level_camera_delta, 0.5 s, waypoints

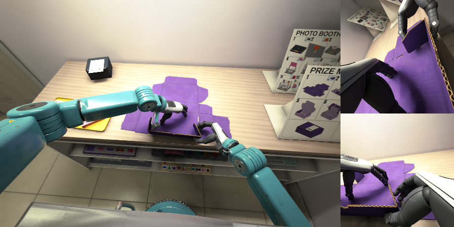R 113 529 278, -73 64 25, 32 0 95, 41, tips 15 19 125, 21 77 125, 4 74 125. L 17 549 366, 0 100 9, -91 3 -42, 96, tips 15 15 121, 21 -106 124, 4 -107 125. Base. Head 5 54. Camera 563, 0 81 59, 100 0 0

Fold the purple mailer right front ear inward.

R492502500500490500477t501515497i500489499m500493499 L497520500501501499495t504493502i500500500m500498500 B500500500 E500500
